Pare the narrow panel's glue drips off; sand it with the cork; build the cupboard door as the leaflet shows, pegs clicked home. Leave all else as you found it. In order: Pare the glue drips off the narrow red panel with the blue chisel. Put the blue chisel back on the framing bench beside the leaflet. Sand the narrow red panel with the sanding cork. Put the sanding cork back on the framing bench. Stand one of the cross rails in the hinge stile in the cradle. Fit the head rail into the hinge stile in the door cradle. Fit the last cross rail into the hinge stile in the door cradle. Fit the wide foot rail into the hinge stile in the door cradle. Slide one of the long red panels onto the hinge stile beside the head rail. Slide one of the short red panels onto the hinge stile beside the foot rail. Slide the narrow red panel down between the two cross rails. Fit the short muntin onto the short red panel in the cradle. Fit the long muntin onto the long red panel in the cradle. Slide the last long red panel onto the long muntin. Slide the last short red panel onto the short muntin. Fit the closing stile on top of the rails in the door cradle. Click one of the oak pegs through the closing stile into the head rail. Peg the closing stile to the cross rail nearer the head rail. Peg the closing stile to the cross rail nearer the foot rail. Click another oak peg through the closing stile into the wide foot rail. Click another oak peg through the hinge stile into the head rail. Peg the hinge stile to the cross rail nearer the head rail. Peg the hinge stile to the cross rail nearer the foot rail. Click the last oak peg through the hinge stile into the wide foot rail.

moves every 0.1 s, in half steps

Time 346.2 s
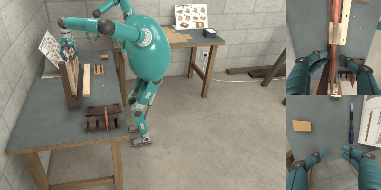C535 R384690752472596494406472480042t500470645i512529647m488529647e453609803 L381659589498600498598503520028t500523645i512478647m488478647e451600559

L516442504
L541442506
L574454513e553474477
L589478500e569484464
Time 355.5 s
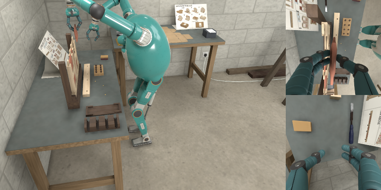C535 R384690752472596494406472480042t500470645i512529647m488529647e453609803 L381630648500600499598500519010t500513645i512487647m488487647e434588598

hold
hold
L482500499500500503500
L465498496499500504500
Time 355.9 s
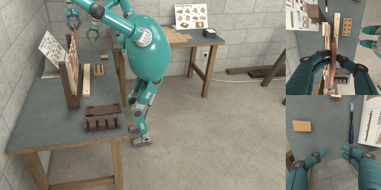C535 R384690752472596494406472480042t500470645i512529647m488529647e453609803 L379630647499600500598501519010t500513645i512487647m488487647e434589599

L456500496499500504500
L458502498500500506500
L472510498
L490516499
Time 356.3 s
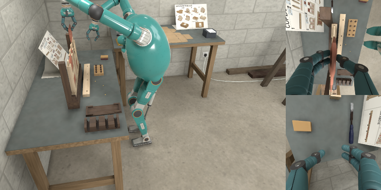C535 R384690753472596494406472480042t500470645i512529647m488529647e453609803 L371630647497600499598503519010t500513645i512487647m488487647e431591603

L500522500499500501500
L500524500
L500532500e498508487
L500536500e500508486
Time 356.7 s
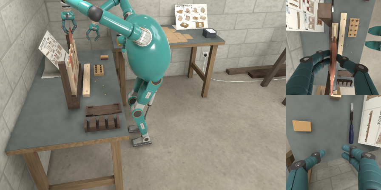C535 R384690753472596494406472480042t500470645i512529647m488529647e453609803 L371636647496600499598504519010t500513645i512487647m488487647e430593601

L500532500e500508489
L500526500
L500526500
L500528500
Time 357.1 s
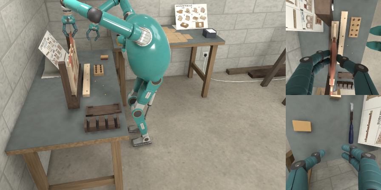C535 R384690753472596494406472480042t500470645i512529647m488529647e453609803 L371643647496600499598504519010t500513645i512487647m488487647e430595599

L500516500
hold
hold
hold
